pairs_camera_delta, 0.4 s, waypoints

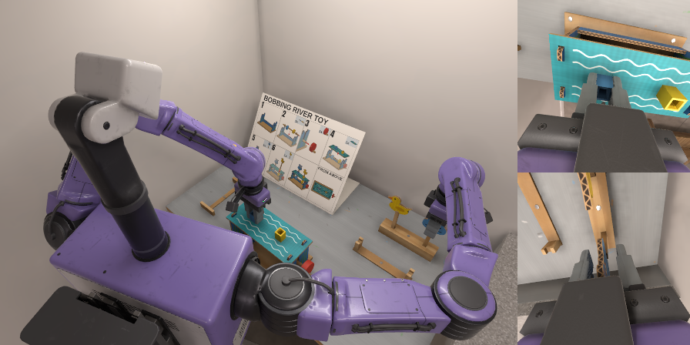R 492 155 910, 7 72 70, 69 -54 49, 36. L -11 128 957, 7 71 70, 72 45 -53, 22. Base. Camera 898, -7 -71 -70

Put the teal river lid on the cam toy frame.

R: position x=+0 y=+1 z=+1 grip=-34 | L: position x=+0 y=+0 z=+0 grip=+21 | base forward=+0 left=+0 turn_left=+0.0
